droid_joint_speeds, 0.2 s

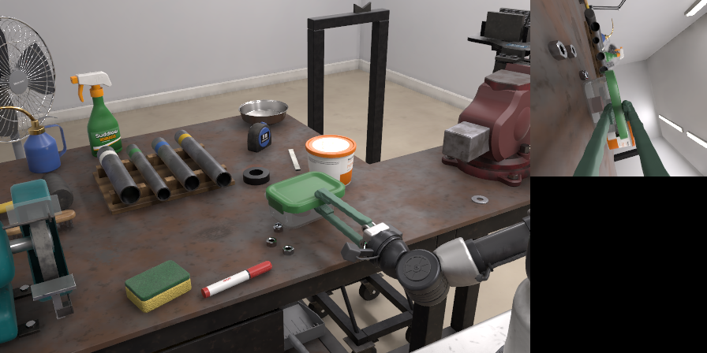R joints 68 104 51 116 -58 -62 35, 633 -72 61, 99 13 11, -11 -2 99, 14. Torso joints 312. Camera -186 434 593, 81 -38 -44, -44 -90 -4

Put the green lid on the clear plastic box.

[0.02, 0.02, 0.00, -0.01, -0.05, -0.01, 0.04, 0.48, 0.000]
